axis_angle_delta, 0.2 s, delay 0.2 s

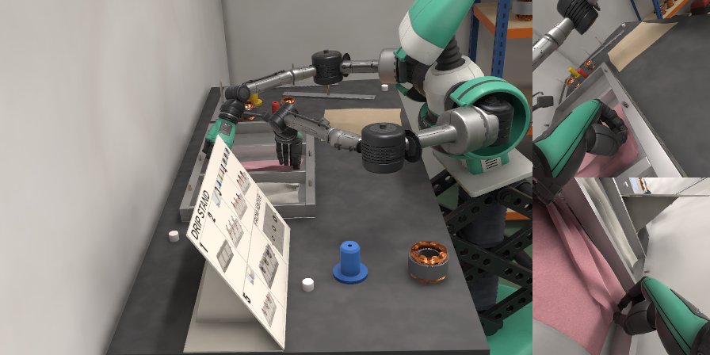R 728 -142 25, 42 -9 -90, 21 98 0, 0, tips 16 40 124, 17 55 125, 7 44 65, -10 42 58, -22 41 53. L 503 -75 25, 1 0 -100, 27 96 0, 0, tips 15 -46 122, 19 -58 125, 3 -57 125, -13 -53 121, -27 -54 109. Base. Camera 758 1527 845, -9 -88 -46, -99 14 -7

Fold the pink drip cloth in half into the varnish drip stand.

right position: 0.0 0.0 1.0; thumb: 0.0 0.5 -0.2; index: 0.1 -0.5 -0.2; ring: 0.0 0.0 -0.1; little: 0.0 0.0 0.0
left position: 0.0 -0.1 0.4; thumb: 0.5 -2.5 -1.4; index: 0.0 1.9 -0.8; middle: 0.1 0.9 -0.4; ring: 0.0 0.1 0.0; little: -0.1 -0.1 0.0
base: 0.0 0.0 0.0
